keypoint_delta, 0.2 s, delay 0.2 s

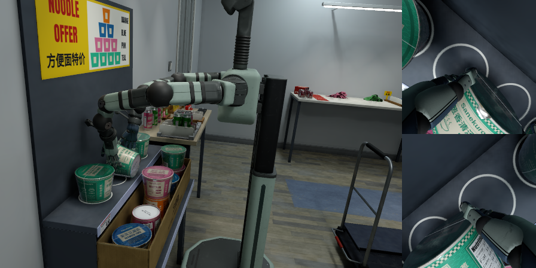R -315 460 1235, -17 48 -86, -1 87 48, 32, tips 57 74 73, 28 116 86, 5 121 94, -17 110 93. L -332 446 1179, 13 33 93, 0 -94 33, 34, tips 58 -74 72, 28 -116 86, 5 -124 92, -18 -114 90. Base. Camera 773, 2 29 96, 100 -7 0

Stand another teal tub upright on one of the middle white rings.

R500499494499499500499499500t498501499i500503497m499498501r500498502 L500500506501494502500503500t498498500i500502500m500496496r500502501 B500500500
